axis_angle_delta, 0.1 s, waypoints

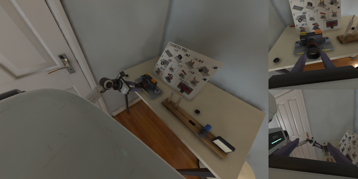R 434 -165 1195, 2 100 -7, 94 -5 -34, 128. L 523 325 864, 78 -28 -56, -33 -94 1, 58. Base. Head 38 48. Camera 132 49 1361, 53 41 -74, 62 -79 0

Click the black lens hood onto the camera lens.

right position: 0.0 0.1 0.0; rotation: -0.01 -0.15 -0.99 0.3
left position: 0.0 0.0 0.0; rotation: 0.46 0.33 -0.82 0.8; gripper: 4.8
base: 0.0 0.0 0.0
head: -0.6 0.0
